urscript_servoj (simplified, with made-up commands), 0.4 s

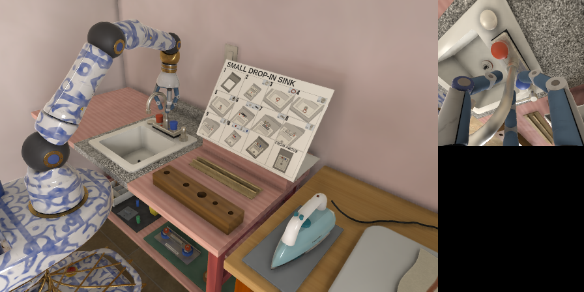R joints 6 33 23 76 -10 78 79, 557 87 842, -10 3 -100, 45 -89 -7, 29, tips 0 -23 146, 19 11 146, -20 11 146. Torso joints 329. Base. Camera -183 -779 1340, 68 53 -51, 65 -76 6
servoj([0.0980, 0.5819, 0.3951, 1.3252, -0.1688, 1.3617, 1.3872])
rq_move(202)
set_thumb([0.000, -0.023, 0.146])
set_index([0.019, 0.011, 0.146])
set_middle([-0.020, 0.011, 0.146])
set_torso([0.329])
set_base([0.000, 0.000, 0.0000])

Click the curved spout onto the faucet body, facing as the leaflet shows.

servoj([0.0930, 0.5688, 0.3947, 1.2743, -0.1617, 1.4237, 1.3825])
rq_move(190)
set_thumb([0.000, -0.026, 0.147])
set_index([0.023, 0.014, 0.146])
set_middle([-0.023, 0.013, 0.146])
